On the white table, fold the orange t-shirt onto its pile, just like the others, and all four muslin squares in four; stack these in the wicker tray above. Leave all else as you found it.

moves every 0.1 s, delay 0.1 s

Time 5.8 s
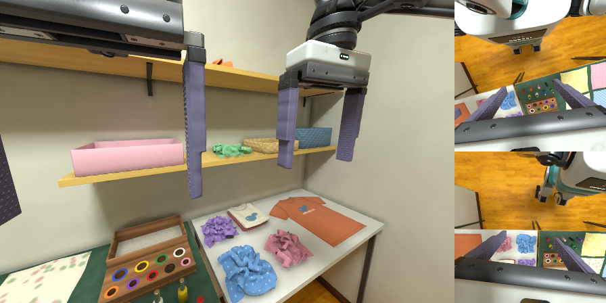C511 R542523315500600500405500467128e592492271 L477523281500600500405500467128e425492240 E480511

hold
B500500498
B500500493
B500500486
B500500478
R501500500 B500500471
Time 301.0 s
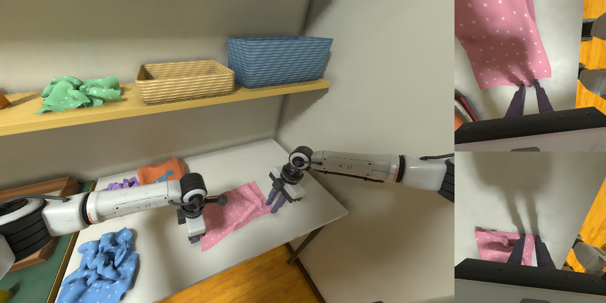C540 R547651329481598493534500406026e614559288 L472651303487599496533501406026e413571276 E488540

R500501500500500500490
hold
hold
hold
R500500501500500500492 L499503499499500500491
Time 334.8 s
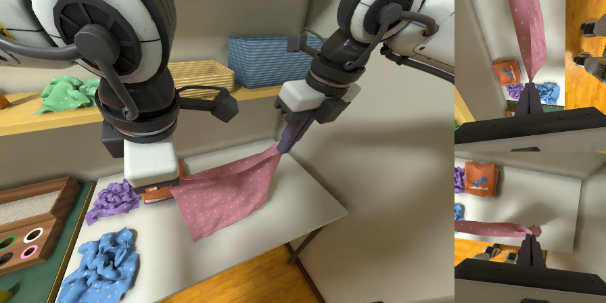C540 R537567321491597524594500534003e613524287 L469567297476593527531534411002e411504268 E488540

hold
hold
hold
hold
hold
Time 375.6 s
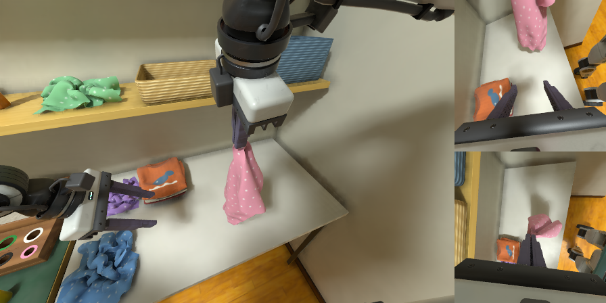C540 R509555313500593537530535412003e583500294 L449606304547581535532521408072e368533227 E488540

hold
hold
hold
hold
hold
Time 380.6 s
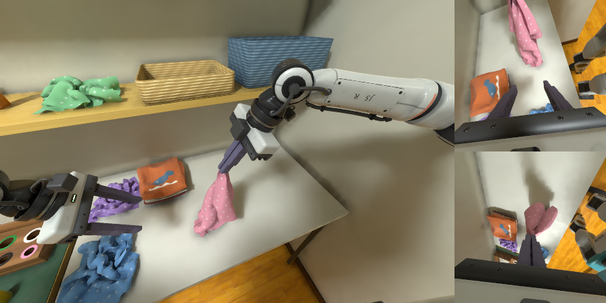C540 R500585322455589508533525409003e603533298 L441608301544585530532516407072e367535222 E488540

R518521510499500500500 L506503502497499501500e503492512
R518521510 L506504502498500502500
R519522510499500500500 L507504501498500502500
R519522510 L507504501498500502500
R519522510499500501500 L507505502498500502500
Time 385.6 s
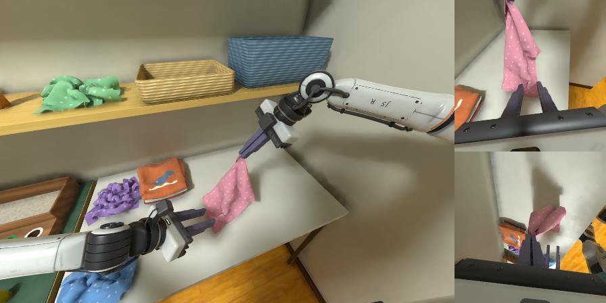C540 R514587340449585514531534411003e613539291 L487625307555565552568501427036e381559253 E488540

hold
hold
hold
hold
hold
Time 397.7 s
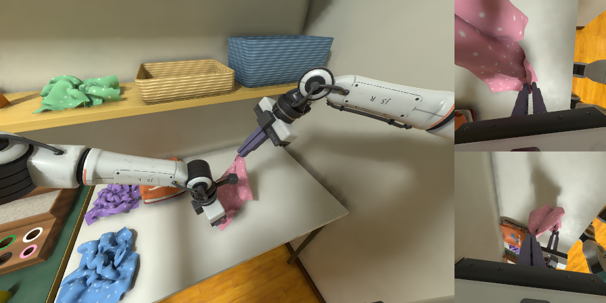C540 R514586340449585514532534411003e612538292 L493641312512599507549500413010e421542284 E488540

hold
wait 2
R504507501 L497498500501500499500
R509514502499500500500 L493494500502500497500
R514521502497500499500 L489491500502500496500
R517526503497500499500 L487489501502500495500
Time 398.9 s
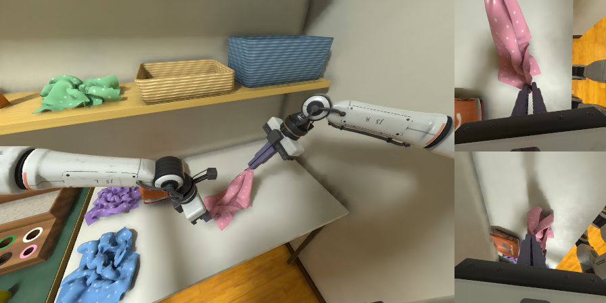C540 R524602342450586509532528410003e616545288 L485634312522597512549500413010e405539277 E488540

R514527503498500499500 L486490502503500494500
R514528504498500499500e501507498 L486489503503500494500
R514530504e500507499 L485489503503500495500
R514530504499501499500e500508499 L484490504503500495500
R514530503498501499500e499510500 L485490504503500494500
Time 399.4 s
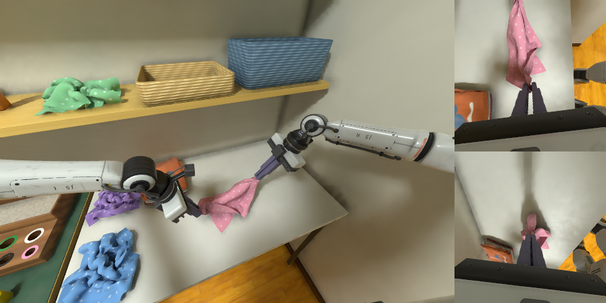C540 R533621344452588504533522408003e616550287 L476629314532593519549501413010e393539269 E488540

R513528503498500499500e498509501 L486489504503500494500
R511526503e497509502 L487491504503500494500
R509521503499500499500e497506502 L491493503503500494500
R508517502498500499507 L494495502503501495500
R507512502 L497498501502500496500
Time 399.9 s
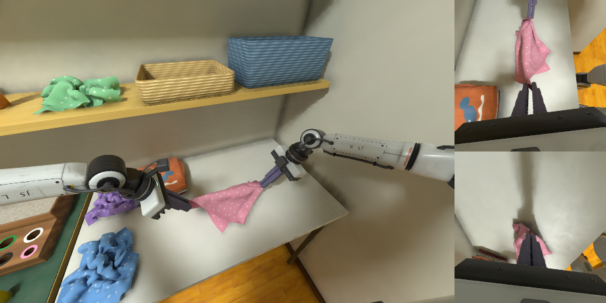C540 R539635345453588501533519408003e615554288 L469623316543587524549500413010e383540258 E488540

R506507502499500500519 L499499501501500498500
R504504501
R503503501500500500509
R502498500501500499500
R501491499501501499507
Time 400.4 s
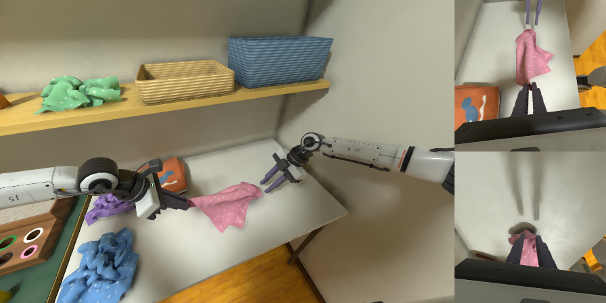C540 R542639346454589499533517407031e615556288 L468622317546585526549500413010e381541256 E488540

R501481497501501498500
R501475495500500498506
R501478493500500498500
R500485491500500498500
R496490489499500498500
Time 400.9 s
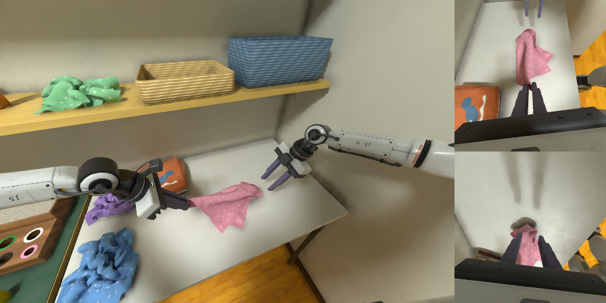C540 R543630344457590501533517407044e618552286 L468622317546585526549500413010e381541256 E488540

R493493487499500498500
R489495484498500498500
R485495481498500498500
R481495479499500498500
R479496477499500497500
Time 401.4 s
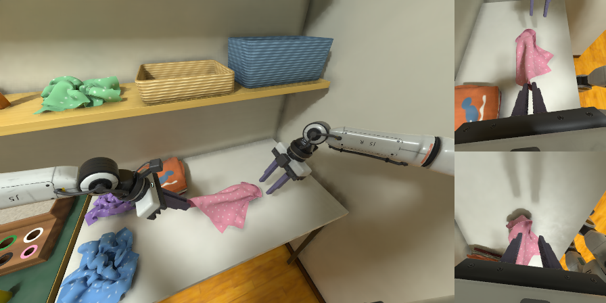C540 R538626336460592499533514407044e618550285 L468622317546585526549500413010e381541256 E488540

R476497474499500497500
R474498473499500498500
R479499478499500499500e492495508
R485500485499500499500e493496507
R492500492
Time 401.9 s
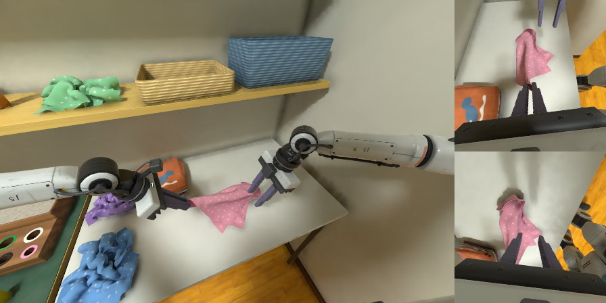C540 R526624324464593498534511406044e615548289 L468622317546585526549500413010e381541256 E488540

hold
hold
hold
R502500500498503502500 L501494501501500501500
R505500500497505504500 L504486502502500502500
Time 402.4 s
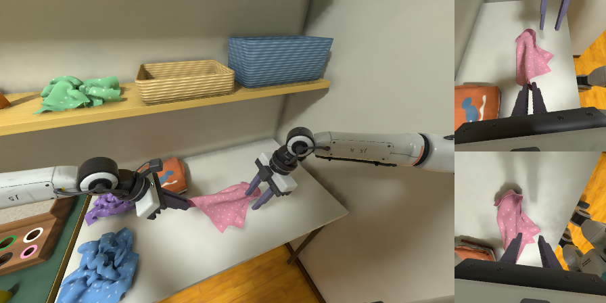C540 R523624321464593498533510406044e614548290 L468621317546585526549501413010e381541256 E488540

R509500499496507506500 L507479502503500504500
R511500498496509508495 L508474504504499506500
R510500498495510509500 L508472505504499506500
R509500499495510509500 L508472504503500505500e510478507
R507500499495510508500 L508472504503500505500
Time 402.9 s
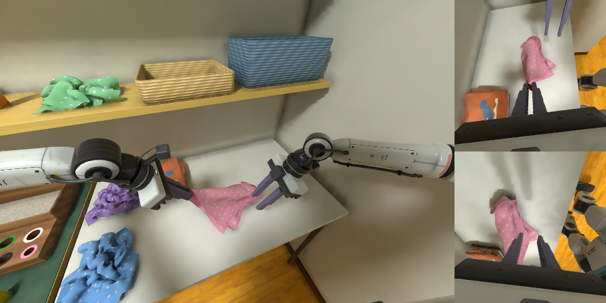C540 R528624320453588497518507402039e621549282 L472610318538587532549510414010e384533259 E488540

R505499498495509508500 L509472504504499506500
R504500498496508508500 L509472505504499505500
R503501498498507506491 L509472505503500504500
R502501498499506505500 L509473505502500503500
R502500498500506505500 L509473505502500503500
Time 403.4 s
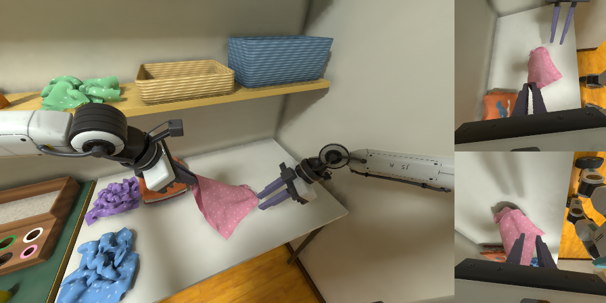C540 R530624319440580500501501400030e627550274 L477594321530587538548520415010e390522262 E488540

R503500498500506505500 L510472505503500503500
R503501498500505504500 L510472505503500503500
R501501498501505504500 L510472506502500503500e515480503
R501501499501505504500 L509473506502499503500
R501501499500505505500 L510472506502499503500
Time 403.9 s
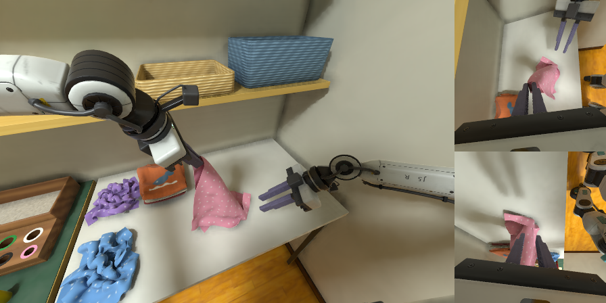C540 R532625318433574508489501401030e631550267 L483577324524587542547528416010e397513264 E488540

R501501499500505505500 L510472506502500503500
R501501499501505504500 L510473507503500503500
R501501499501506504500 L509473507503500503500
R500501499501506505500 L510472507502500503500
R501501499500505505500 L510474506502500503500
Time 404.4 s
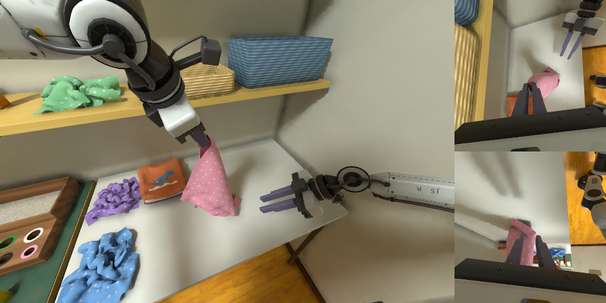C540 R532625318429568516479501402030e633550262 L488562327519586547546534418010e406505265 E488540

R501500500500504503500 L508479505502500503500
R500500500500503502500 L505486504502500502500
L502493502
hold
L500500500
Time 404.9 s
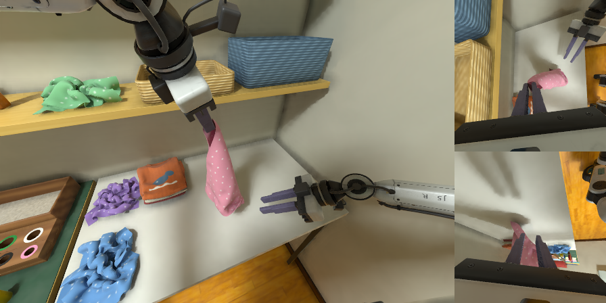C540 R532625317426565520473500404030e634550260 L491554329515586549545538419010e412500266 E488540

hold
R500500500
hold
hold
hold
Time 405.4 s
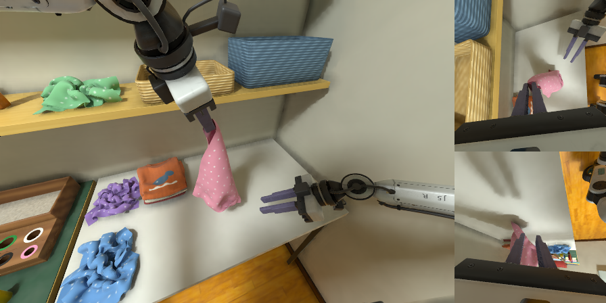C540 R532625317426565520473500404030e634550260 L491554329516586549545538419010e412500266 E488540

hold
hold
hold
hold
hold
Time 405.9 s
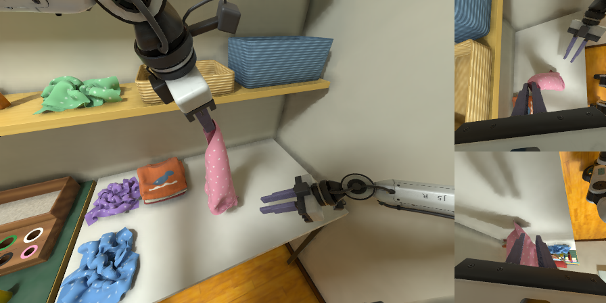C540 R532625317426565520473500404030e634550260 L491554329516586549545538419010e412500266 E488540

hold
hold
hold
hold
hold
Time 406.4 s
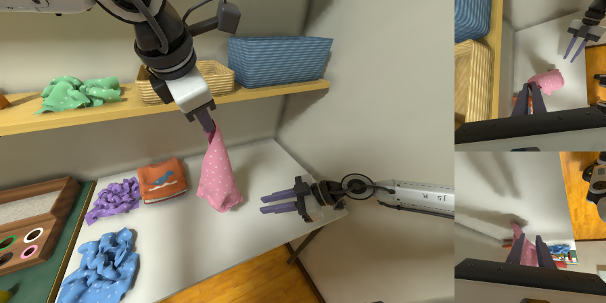C540 R532625317426565520473500404030e634550260 L491554329516586549545538419010e412500266 E488540

hold
hold
hold
hold
hold
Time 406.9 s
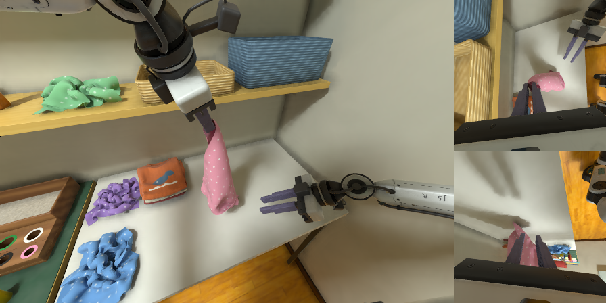C540 R532625317426565520473500404030e634550260 L491554329516586549545538419010e412500266 E488540

hold
hold
hold
hold
hold
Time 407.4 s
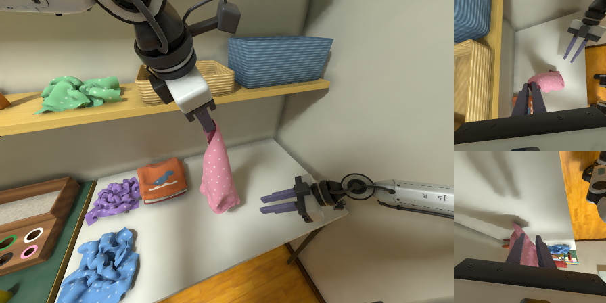C540 R532625317426565520473500404030e634550260 L491554329516586549545538419010e412500266 E488540

hold
hold
hold
hold
hold
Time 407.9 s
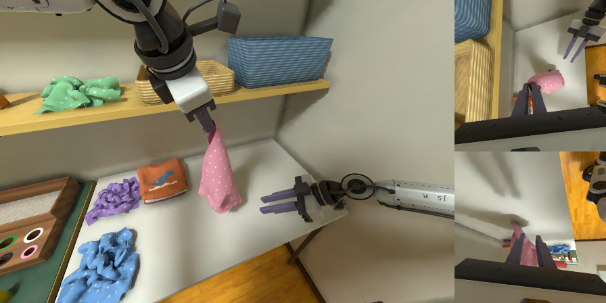C540 R532625317426565520473500404030e634550260 L491554329516586549545538419010e412500266 E488540

hold
hold
hold
hold
hold
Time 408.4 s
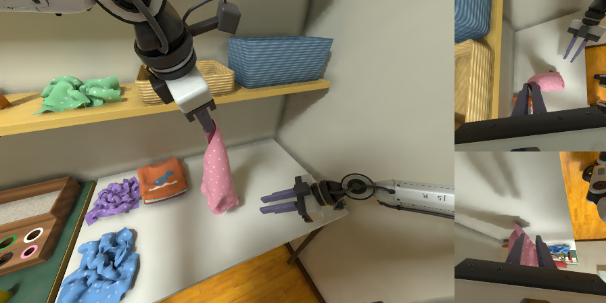C540 R532625317426565520473500404030e634550260 L491554329516586549545538419010e412500266 E488540

hold
hold
hold
hold
hold
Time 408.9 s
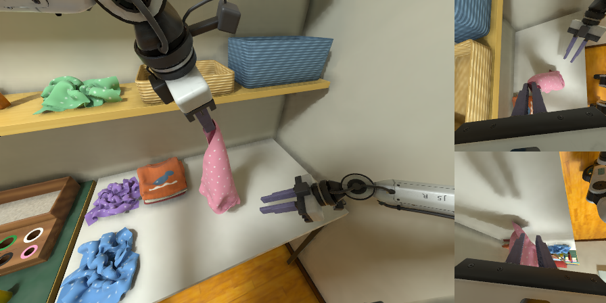C540 R532625317426565520473500404030e634550260 L491554329516586549545538419010e412500266 E488540

hold
hold
hold
hold
hold
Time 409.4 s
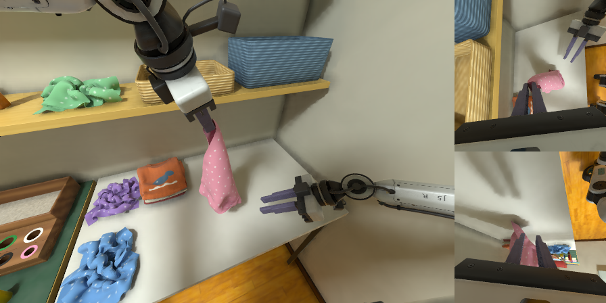C540 R532625317426565520473500404030e634550260 L491554329516586549545538419010e412500266 E488540

hold
L500499500500503502500
L500499500501507504500
L500498500502512506500
L500497499502515508500
L500497499502515509500
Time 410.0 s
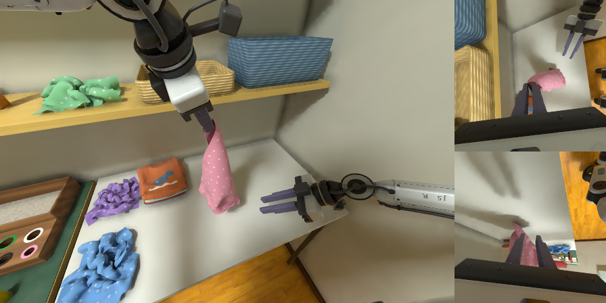C540 R532625317426565520473500404030e634550260 L491553329516586549534542416010e412500266 E488540

L500498499503515509500
L499498499503515509500
L499498499503515508500e500498498
L500497499502515508500
L499497499502515509500
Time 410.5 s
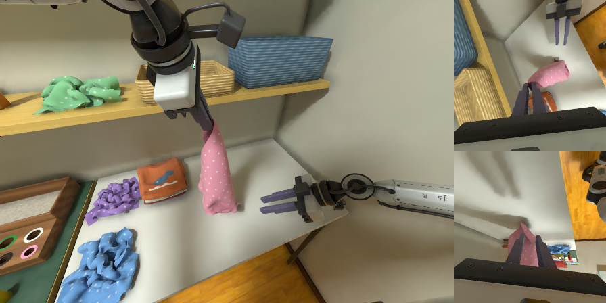C540 R532625317426565520473500404030e634550260 L491552329516586549501549413010e412500266 E488540

L499498499503515509500
L500498500503515509500
L500498499502515509500
L500499499502515508500
L499499499503515508500
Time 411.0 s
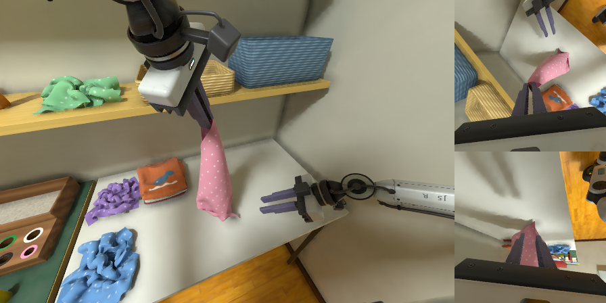C540 R532625317426565520473500404030e634550260 L491551328515586549467551420010e412501266 E488540

L499498499503515509500
L500498499502515509500
L500499499502515509500
L500500499502516509500
L499499499503516509500
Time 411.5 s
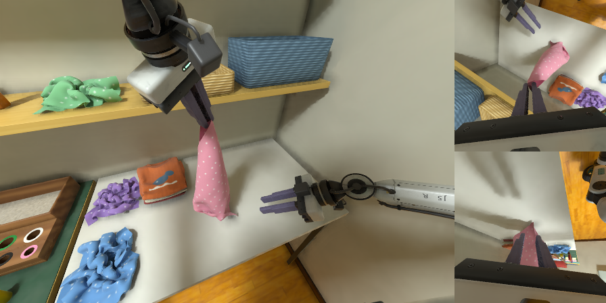C540 R532625317426565520473500404030e634550260 L490550328515586549437546437010e411501266 E488540

L499499500503515508500
L500499499502515508500
L500499499502515509500
L500499499503515509500
L500499499503515509500e500498498
